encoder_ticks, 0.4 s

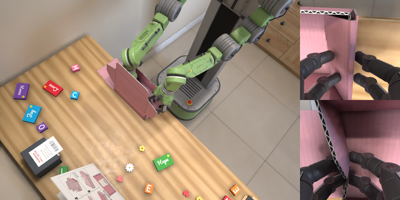R joints -12 42 29 16 29 -106 -44, 654 -96 16, 0 -8 -100, 0 100 -8, 0, tips 19 -9 146, 18 5 145, -18 2 144, -18 -12 145. L joints -7 16 56 29 37 -109 -47, 648 116 63, 19 -6 -98, -1 100 -6, 27, tips 18 12 147, 18 -30 147, -18 -21 146, -18 13 146. Torso joints 703. Base. Camera 1129 355 1140, -40 -24 -89, -70 70 13
1912,2523,2374,2234,2382,839,1545,0,19,-9,146,18,5,145,-18,2,144,-18,-12,145,1964,2230,2684,2375,2466,811,1516,27,18,12,147,18,-30,147,-18,-21,146,-18,13,146,703,0,0,2048

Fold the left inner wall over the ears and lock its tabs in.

1913,2527,2366,2233,2382,845,1542,0,19,6,139,17,-14,135,-19,-10,137,-19,5,138,1974,2351,2611,2275,2516,770,1529,9,18,2,143,18,-16,144,-18,-8,142,-18,0,142,703,0,0,2048
